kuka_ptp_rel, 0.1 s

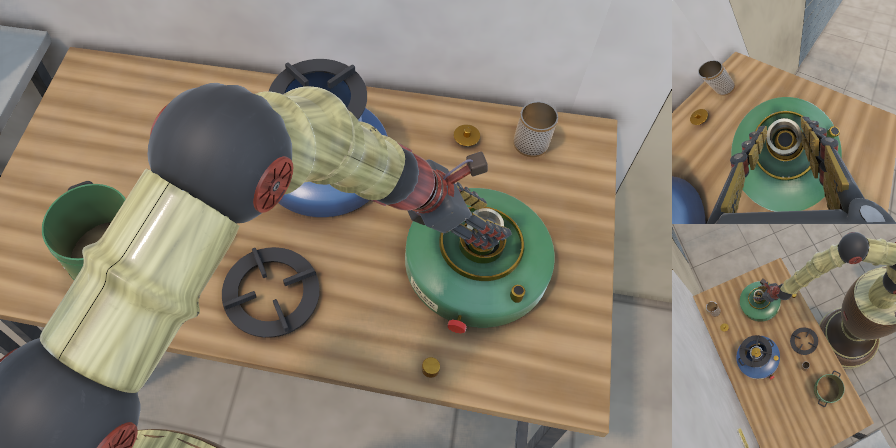R joints 13 19 41 89 -92 22 -57, 670 -248 151, 40 -47 -79, -76 -65 0, 55. Torso joints 245. Camera 54 -287 1151, 45 22 -86, 37 -93 -5

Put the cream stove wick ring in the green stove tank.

PTP_REL {A1 -0.06, A2 0.16, A3 0.29, A4 -0.31, A5 -0.29, A6 0.04, A7 0.36}
GRIP(45.5)
